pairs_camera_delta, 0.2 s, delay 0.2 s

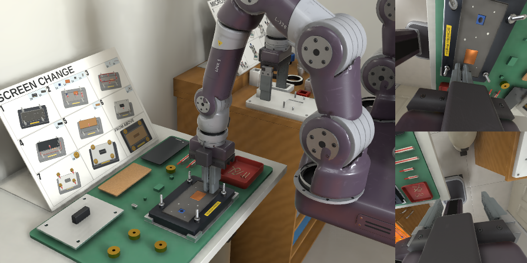R 212 -117 1307, -1 88 47, 54 -39 75, 94. L 32 128 1112, -1 88 47, -85 -26 47, 7. Base. Camera 682, 1 -88 -47

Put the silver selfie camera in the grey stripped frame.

L: position x=+0 y=+3 z=+1 grip=-2 | base forward=+0 left=+0 turn_left=+0.0
